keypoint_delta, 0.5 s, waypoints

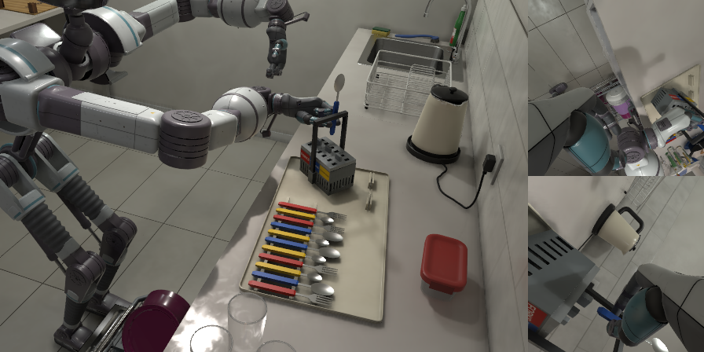R 237 615 1216, 50 -11 -86, 86 -7 51, 0, tips 22 44 153, 25 73 155, 9 55 80. L 73 560 1510, -17 0 -99, -1 -100 0, 29, tips 22 -34 153, 30 -82 155, 6 -83 154. Base. Camera 1699, 4 56 83, 100 -7 0

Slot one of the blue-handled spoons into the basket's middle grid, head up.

R505503500494490499486490493t500506498i501493498m500500499 L499500500500495500500504500t500500500i500501500m500500500 B500500500
